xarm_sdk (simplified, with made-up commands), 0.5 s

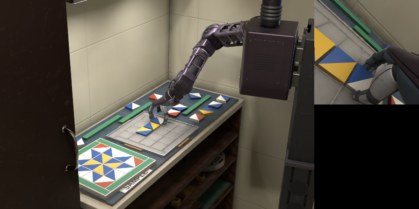R 464 -157 29, 2 0 -100, 97 -26 2, 43, tips 12 11 105, 20 67 106, 5 67 105, -8 35 47, -18 35 43. Base. Camera -79 1511 933, 28 -86 -43, -95 -32 1
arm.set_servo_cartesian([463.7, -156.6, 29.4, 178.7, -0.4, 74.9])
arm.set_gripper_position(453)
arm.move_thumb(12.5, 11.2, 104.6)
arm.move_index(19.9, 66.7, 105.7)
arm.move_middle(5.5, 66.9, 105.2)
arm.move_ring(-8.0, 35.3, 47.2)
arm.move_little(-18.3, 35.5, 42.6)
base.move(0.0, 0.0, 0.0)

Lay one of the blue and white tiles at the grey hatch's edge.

arm.set_servo_cartesian([463.5, -156.5, 29.5, 178.7, -0.4, 74.9])
arm.set_gripper_position(552)
arm.move_thumb(12.7, 6.3, 104.7)
arm.move_index(20.0, 70.9, 105.6)
arm.move_middle(5.2, 71.0, 105.3)
arm.move_ring(-8.1, 35.0, 47.7)
arm.move_little(-18.0, 35.1, 42.9)
base.move(-0.2, 0.1, 0.0)
